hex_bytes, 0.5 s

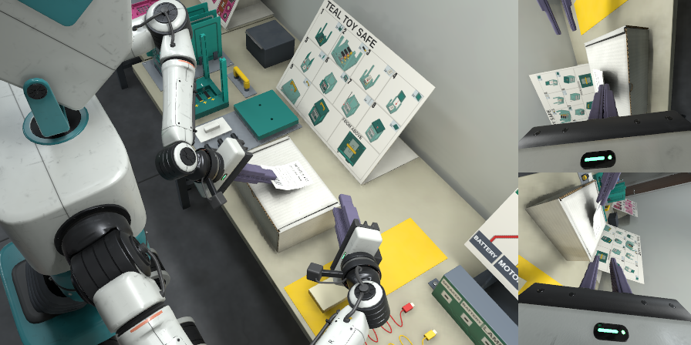R 179 840 576, -3 29 96, 26 -92 29, 26. L 26 857 669, 68 64 36, -57 77 -29, 0. Base. Camera 1770, 0 78 62, 100 -1 0

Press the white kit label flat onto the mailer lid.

93882AA8DB518F85B4DB58028AB861800800800FF6800800800
